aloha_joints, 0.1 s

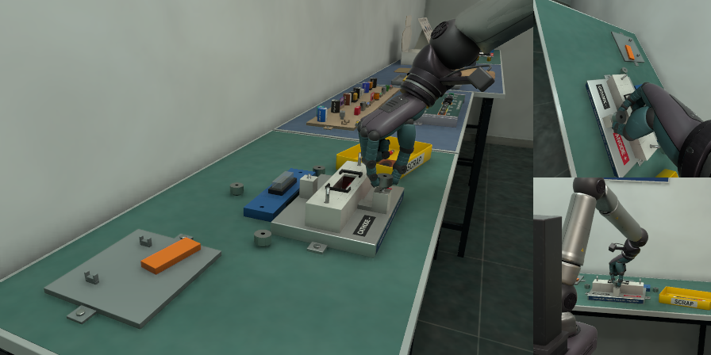R joints 21 22 2 101 44 54 -97, 519 -40 82, 0 0 -100, 60 80 0, 11, tips 15 26 124, 16 60 126, 7 45 63, -10 42 56, -22 42 51. Torso joints 556. Camera 269 613 346, 56 -75 -36, -80 -60 0
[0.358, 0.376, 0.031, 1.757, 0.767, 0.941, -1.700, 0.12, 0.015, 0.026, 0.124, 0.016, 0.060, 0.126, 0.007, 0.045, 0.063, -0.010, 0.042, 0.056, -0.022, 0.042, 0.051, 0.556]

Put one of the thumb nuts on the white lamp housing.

[0.360, 0.379, 0.031, 1.759, 0.770, 0.937, -1.704, 0.00, 0.016, 0.042, 0.120, 0.018, 0.045, 0.120, 0.007, 0.044, 0.063, -0.010, 0.042, 0.056, -0.022, 0.042, 0.051, 0.556]
